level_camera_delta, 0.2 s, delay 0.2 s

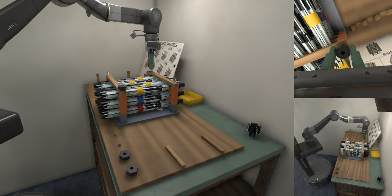R 21 159 852, 0 100 0, -10 0 100, 31. Base. Camera 343, 0 37 93, 100 -1 0

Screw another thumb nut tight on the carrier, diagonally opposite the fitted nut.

R500514500500500500469 B500500500
